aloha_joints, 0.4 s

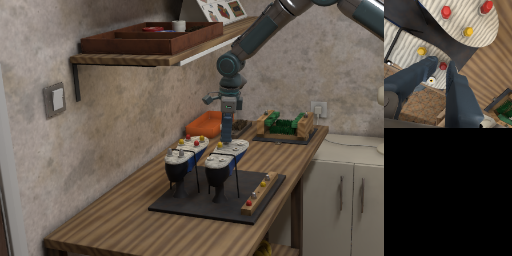R joints 18 48 85 -4 40 159, 660 -220 993, 10 -9 -99, 9 -99 10, 23. Torso joints 302. Camera 476 1542 1557, 16 -94 -29, -99 -15 -5
[0.318, 0.845, 1.477, -0.077, 0.690, 2.780, 0.26, 0.302]

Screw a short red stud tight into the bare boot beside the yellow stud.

[0.325, 0.828, 1.488, -0.008, 0.657, 1.832, 0.26, 0.303]
